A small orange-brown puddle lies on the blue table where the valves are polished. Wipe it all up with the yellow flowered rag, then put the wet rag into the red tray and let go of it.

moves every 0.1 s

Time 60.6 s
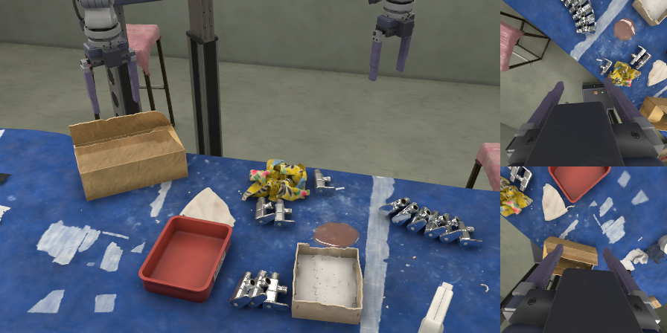C537 R427642488500600500416500445080e424580513 L582642525500600500416500445080e568580546

R500499501 L500499501
R506499502499500500500 L499499504499500499500
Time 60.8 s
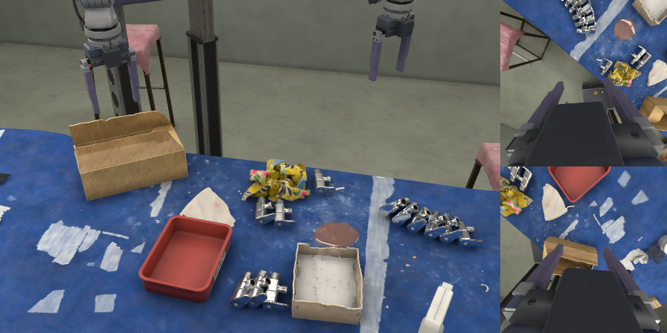C537 R427642488500600500416500445080e424580513 L582642525500600500416500445080e568580546

R514499505497500499500 L497499508497500498500
R526498509494499499500 L494498515495500497500
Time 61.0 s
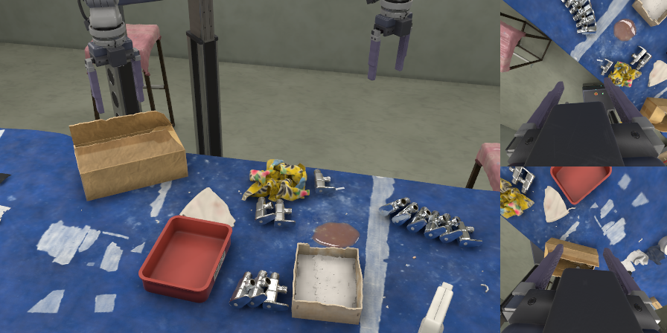C537 R430642489501600498416499445080e426580514 L581642527502600498416500445080e567580548

R537498512492499498500 L491498521493499496500
R544497513491498498500 L490497524491499495500
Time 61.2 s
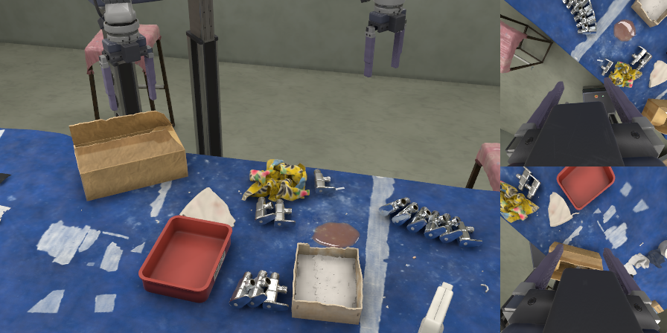C537 R438642491502600492417497445080e431580519 L579642531504600493417500445080e564580554

R547496514490498497500 L490496525491499494500
R549496514490498496500 L490495525491499494500
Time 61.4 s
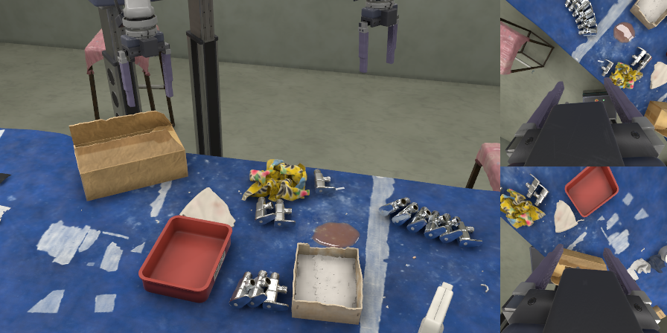C537 R447642494503599485418495444080e437580525 L577642536509599487417500444080e559580563

R550495515491497495500 L490495525492499494500
R551495515492497495500 L490494525491499494500
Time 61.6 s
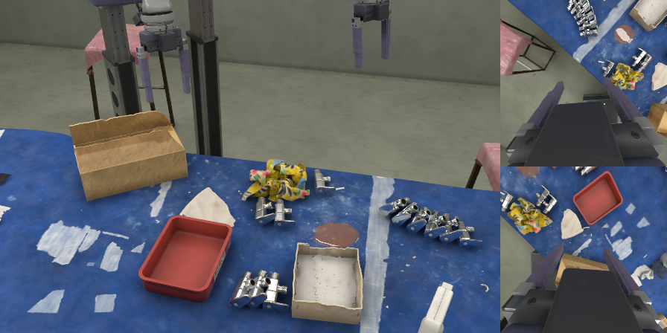C537 R457641497507598480419494442080e443580531 L575641540512597481417500444080e555580571

R552494516492497494500 L491493525491499494500
R554493517492496494500 L490493525491499494500
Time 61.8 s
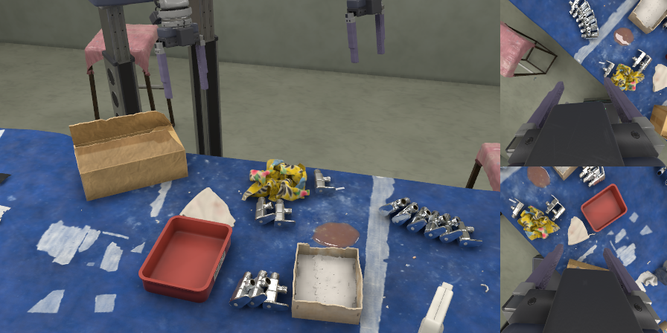C537 R467640499511596475419494441080e449580537 L574640545517595475418500443080e550580579

R556492519492496493500 L490492526492499494500
R557492520492496493500 L490491526492499494500
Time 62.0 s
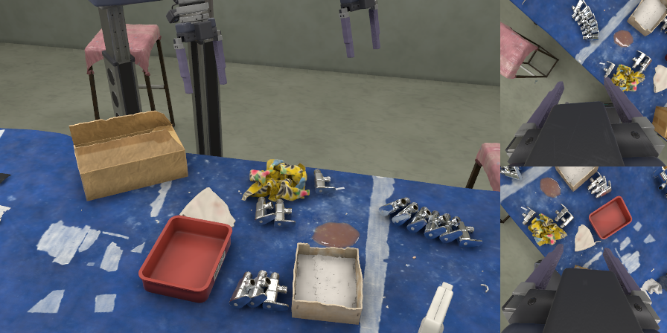C537 R478639503515594470421494439080e455580542 L572638550521593471418500443080e546580587

R558491521493495492500 L491490527492499494500
R559490522493495492500 L491490526491499494500
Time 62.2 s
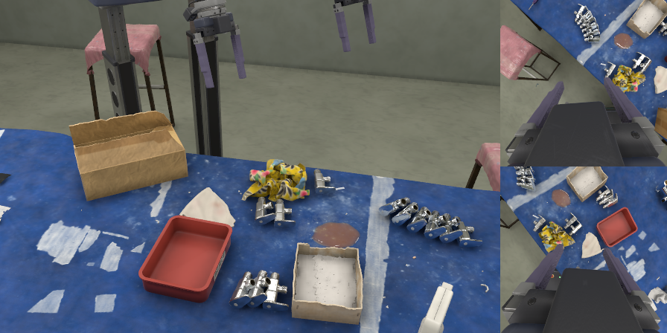C537 R489637507521592466423494437080e461580548 L570636555524591466418500442080e541580595

R560490524494495491500 L490489526491498494500
R559490525494495491500 L490489526492498494500
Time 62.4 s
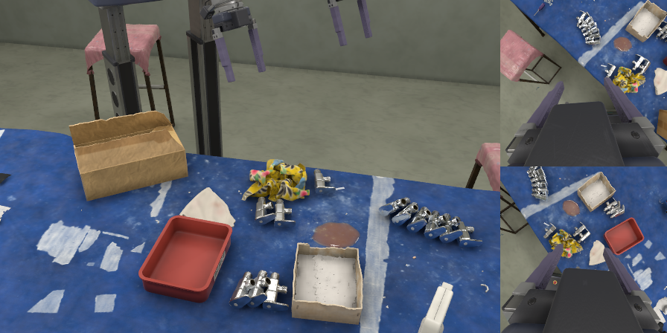C537 R501636512527589463424496435080e468580554 L568635560528587461419500441080e537580603

R555489524495495491500 L491489526493498494500
R547490521496495492500 L493490522494499495500
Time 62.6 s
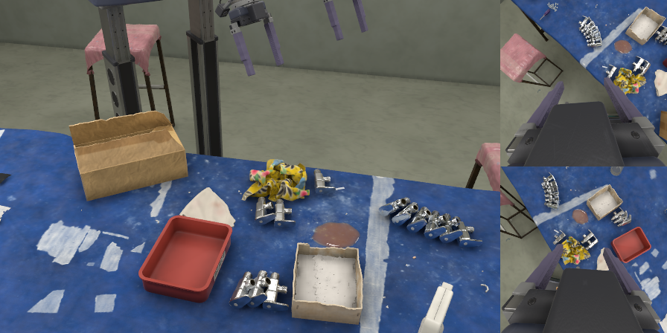C537 R512634516533586461426498433080e473580558 L566633565532584457420500440080e532580610

R536493517498496494500 L495492517495499497500
R522495510 L497495510497499498500
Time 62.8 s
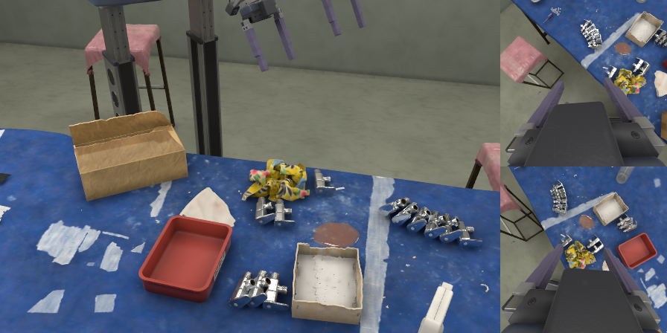C537 R518633520537584461428499431080e477580562 L566631568534582454420500440080e530580615

R510497504500499498500 L498497504
hold
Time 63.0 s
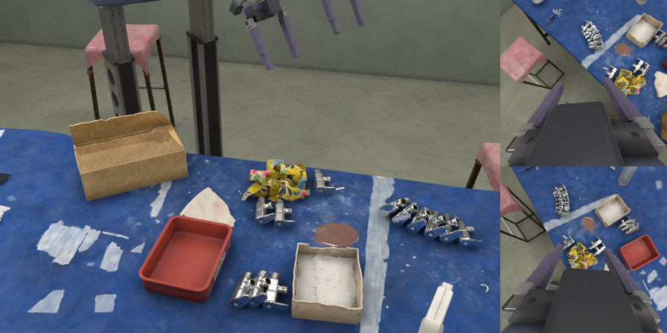C537 R520632520538584461428500431080e479580562 L565631569535582454420500439080e529580617

hold
hold
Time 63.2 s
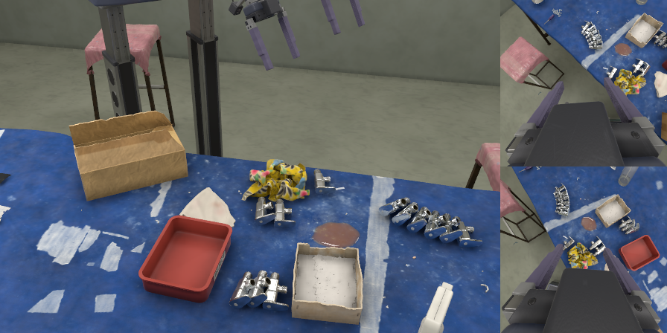C537 R519632520538584461428500430080e478580562 L565631568535582454420500439080e528580617

hold
hold
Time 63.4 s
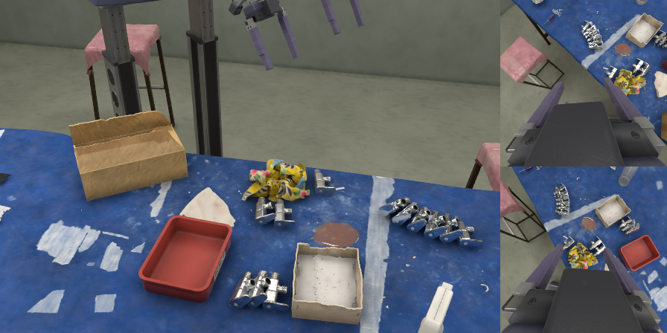C537 R519632520538584461428500430080e478580562 L565631568535582454420500439080e528580617

hold
hold
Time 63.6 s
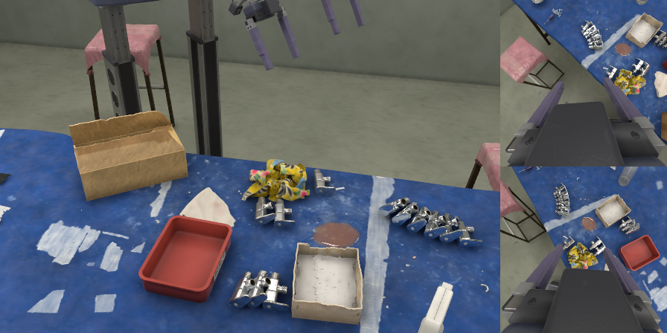C537 R519632520538584461428500430080e478580562 L565631568535582454420500439080e528580617

hold
R499502500 L500502500
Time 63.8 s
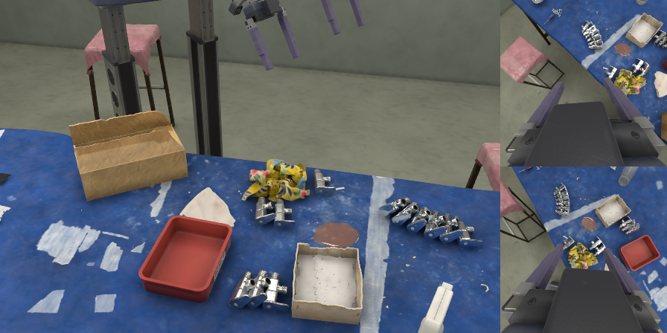C537 R519632520538584461428500430080e478580562 L565631568535582454420500439080e528580617

R499506500e500507501 L500506500e500507501
R500511500e500513501 L500511500e500513501
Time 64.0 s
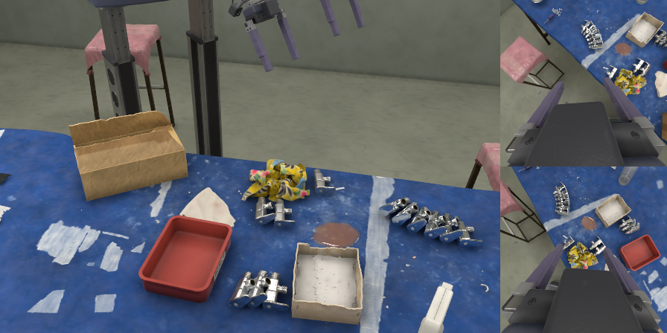C537 R519634520538584461428500430080e478581562 L565632568535582454420500439080e529581617

R500516500e500517501 L500516500e500517501
R500521501e501521501 L500521500e500521500
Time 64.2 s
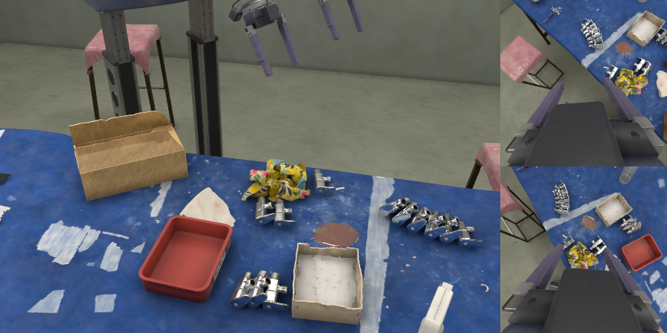C537 R519637520538584461428500430080e478583562 L565636568535582454420500439080e529583617

R500526501e501524500 L499526500e501524499
R500529500e503525498 L499529500e502525498
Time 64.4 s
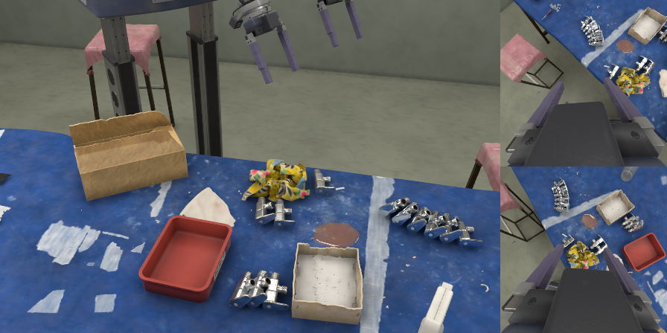C537 R519642520538584461428500430080e478588562 L565641568534582455420500439080e529588617

R500530500e503525498 L499530500e502525497
R499529500e502525499 L500529500e502525498
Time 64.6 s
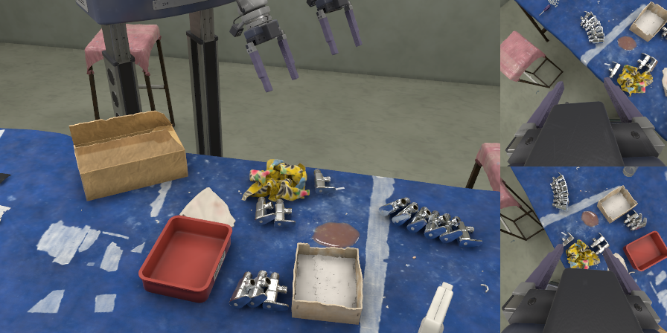C537 R519648520537585462428500430080e479593562 L565646568534583455420500439080e529593616

R499529500e501525499 L500529500e502525499
R499528500e501525500 L500528500e501525500
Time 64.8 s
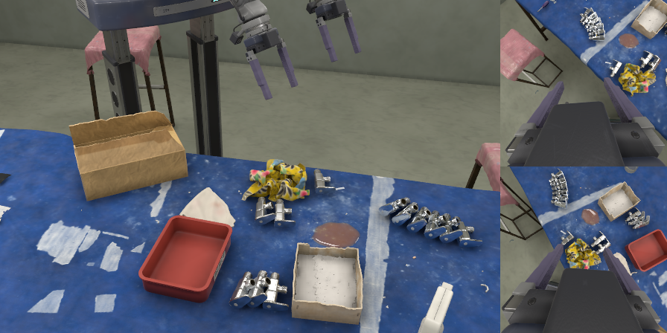C537 R519651520537585462428500430080e479598562 L565650568534583455420500439080e529598616

R500528500e501525500 L500528500e501525500
R500527500e501525500 L500527500e500525500
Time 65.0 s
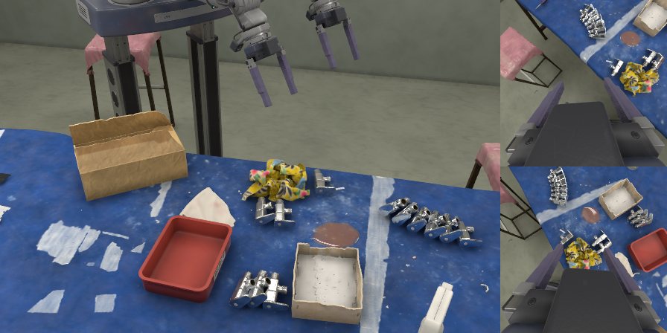C537 R519658520537585462428500430080e479603562 L565657568534583455420500439080e529603616

R500527500e501525500 L500527501e500525500
R500527500e501525500 L499527500e500525500
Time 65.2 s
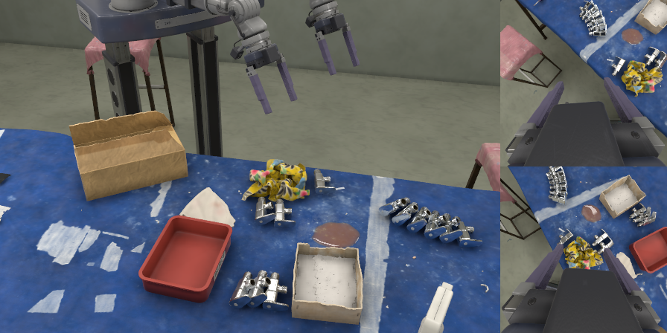C537 R519661520537585462428500430080e479608562 L565660568534583455420500439080e529608616

R500528500e501525500 L499528500e500525500
R500528500e501525500 L500528500e501525499
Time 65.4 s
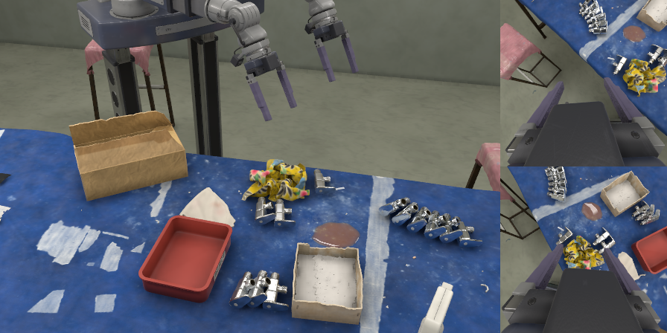C537 R519668520537585462428500430080e479613562 L565666568534583455420500439080e529613616

R500528500e501525500 L500528500e501525500
R500529500498500499500e501525500 L500529500e501525499
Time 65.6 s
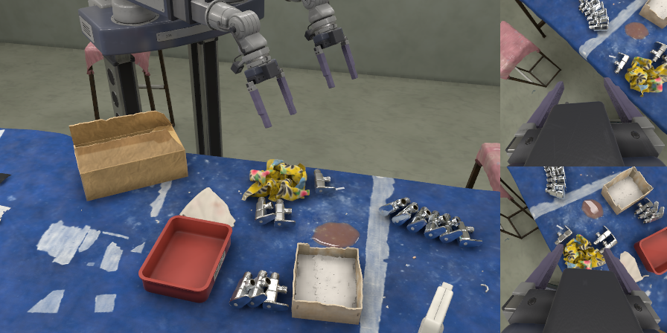C537 R519673520537585462428500430080e479618562 L565671568534583455420500439080e529618616

R499528500e501525500 L499528500e501525499
R499529500e501525500 L500529500e501525499
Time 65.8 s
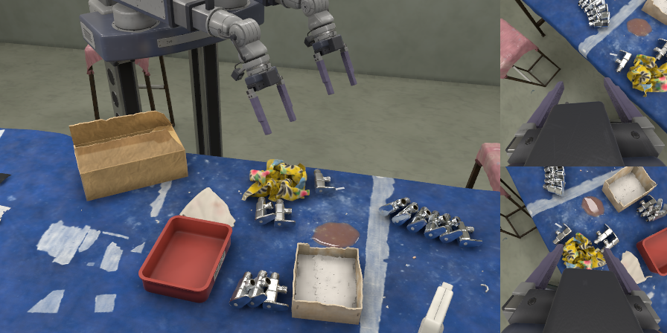C537 R519678520537585462428500430080e479623562 L565676568534583455420500439080e529623616

R499528500e500525500 L500527500e500525500
R500529500e501525499 L500529500e501525500
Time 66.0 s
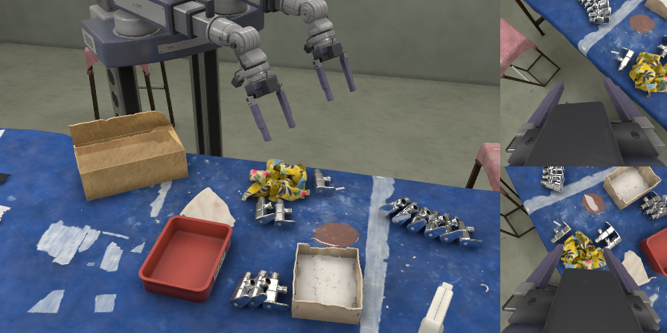C537 R519683520537585462428500430080e479628562 L565681568534583455420500439080e529628616

R500528500e500525500 L499528500e500525500
R500528500e500525500 L499528500e500525500
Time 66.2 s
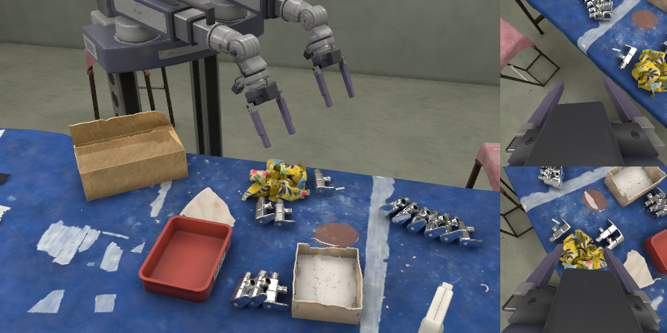C537 R519686520537585462428500430080e479633562 L565685568534583456420500439080e529633616

R500528500e500525500 L500528500e500525500
R500527500e500525500 L500527501e500525501
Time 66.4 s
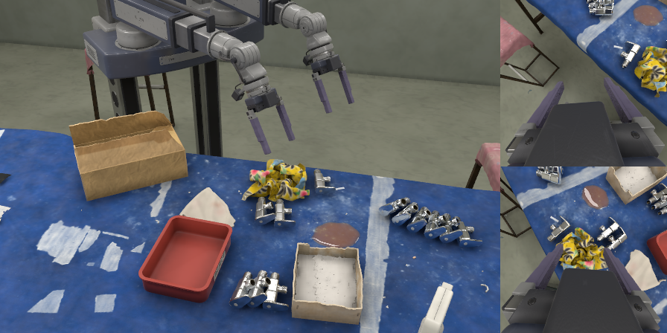C537 R519693520537585462428500430080e479638562 L565691568534583455420500439080e529638616

R500525500e498525501 L500524500e499525502
R500520500e497523503 L500520500e498523503
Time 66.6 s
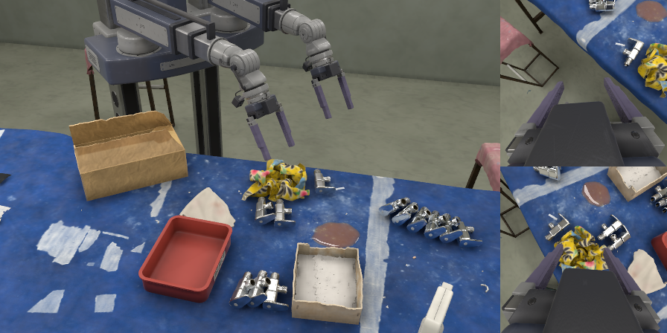C537 R519697520537584461428500430080e479643562 L565696568534582455420500439080e529643616

R499514501e498517502 L500514500e499517502
R499507501e499509501 L500507500e500509501
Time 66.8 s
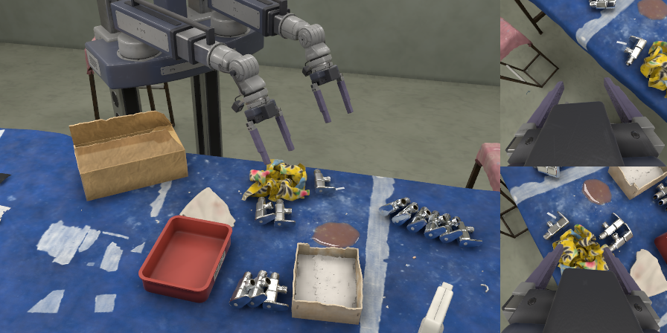C537 R519700520538584460428500430080e478647563 L565699568535582454420500439080e529647617

R500502500 L499502500
hold
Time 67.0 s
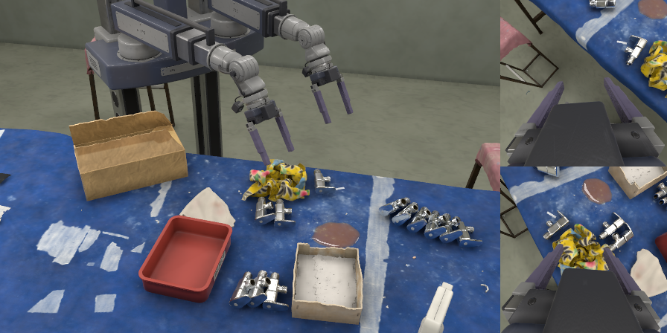C537 R519700520538584460428500430080e478648563 L565699568535582454420500439080e529648617

hold
hold
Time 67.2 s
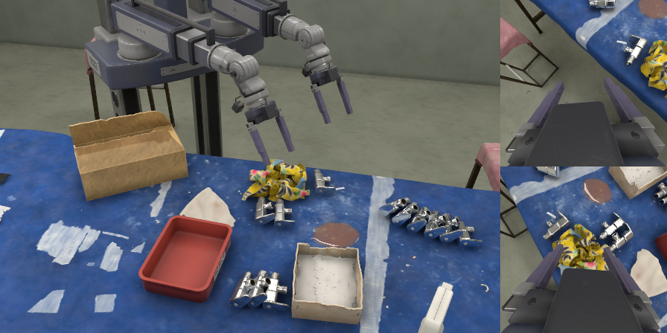C537 R519700520538584461428500430080e478648562 L565699568535582454420500439080e528648617

R499501500 L500501500
R499506500e499507500 L500506500e500507501
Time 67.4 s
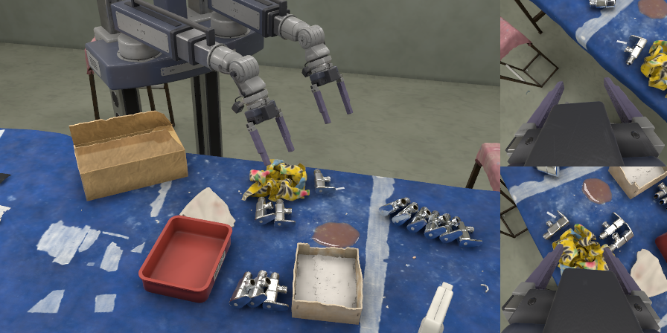C537 R519701520538584460428500430080e478648562 L565699568535582454420500439080e528648617

R500514500e499515500 L500514500e500515501
R500522500e501521499 L500522501e501521500
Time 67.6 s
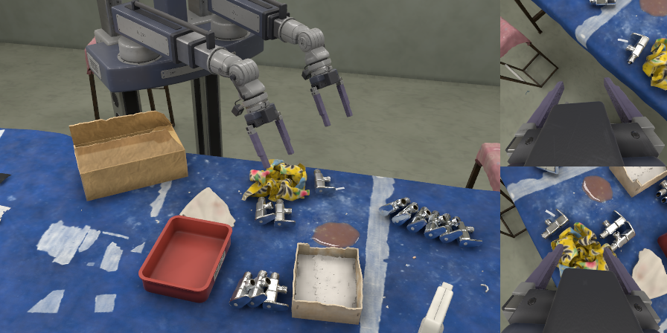C537 R519704520538584460428500430080e478650562 L565703568535582454420500439080e528650617

R500529500e502525498 L500529500e502525498
R500532501e503525497 L500531500e503525497
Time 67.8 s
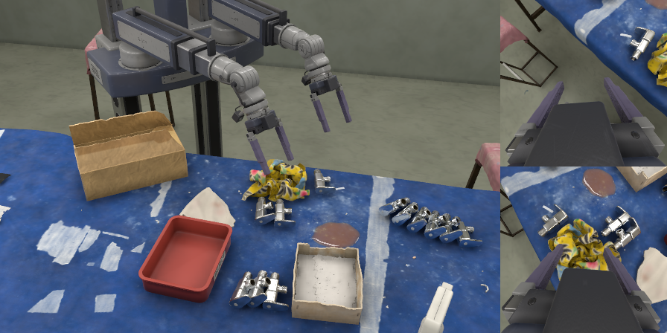C537 R519709520537584461428500430080e478655562 L565708568534583455420500439080e529655617

R500529500e502525498 L500529500e502525498
R500528500e501525499 L500528500e501525499
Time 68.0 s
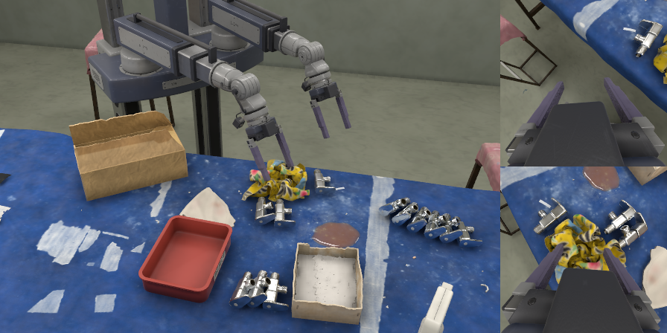C537 R519714520537585462428500430080e479660562 L565713568534583455420500439080e529660616

R499528500e500525500 L499528500e500525500
R500524500e498525501 L500524500e499525502
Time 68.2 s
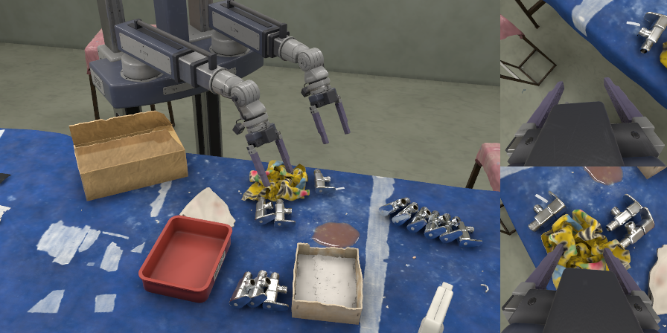C537 R519719520537585461428500430080e479665562 L565718568534583455420500439080e529665616

R500516500e497520503 L500516500e498520503
hold
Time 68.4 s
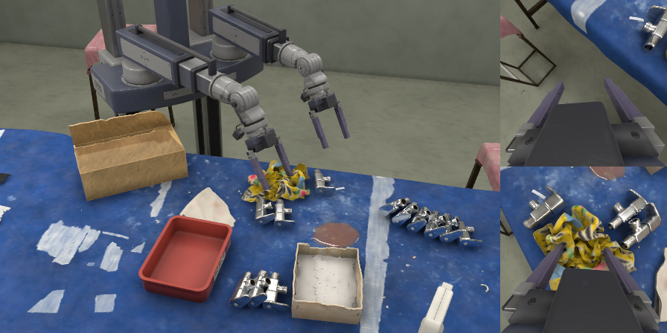C537 R519723520538584460428500430080e478670562 L565721568535582454420500439080e529670617

hold
hold
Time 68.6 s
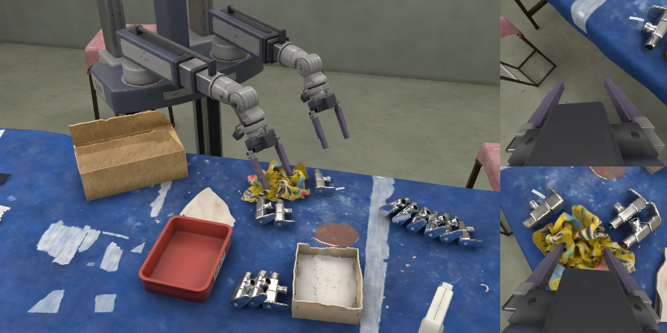C537 R519722520538584460428500430080e478670563 L565721568535582454420500439080e529670617

hold
hold
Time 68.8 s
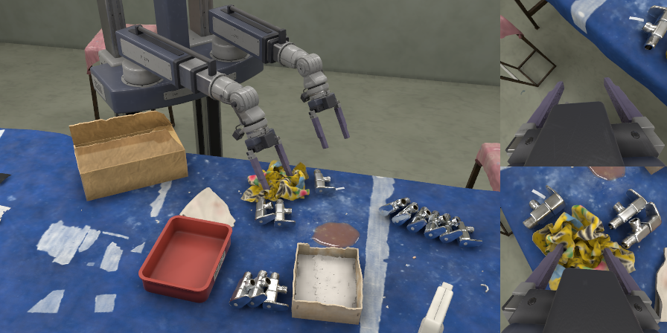C537 R519722520538584460428500430080e478670563 L565721568535582454420500439080e529670617

hold
hold
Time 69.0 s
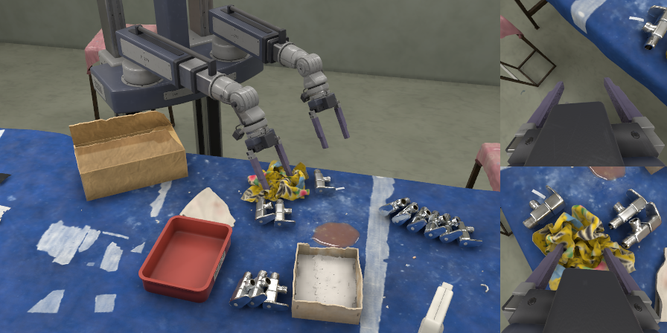C537 R519722520538584460428500430080e478670563 L565721568535582454420500439080e529670617

hold
R500500500500500500490
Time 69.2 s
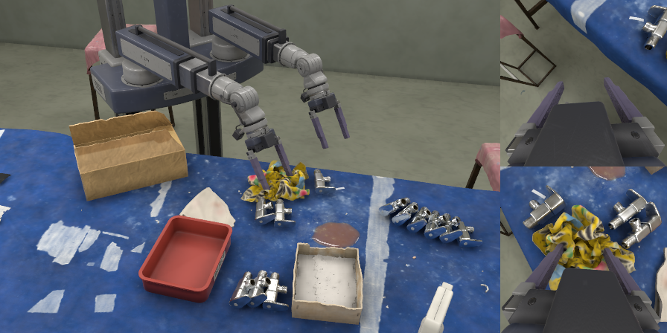C537 R519722520538584460428500430080e478670563 L565721568535582454420500439080e529670617

R500500500500500500490
R500500500500500500490
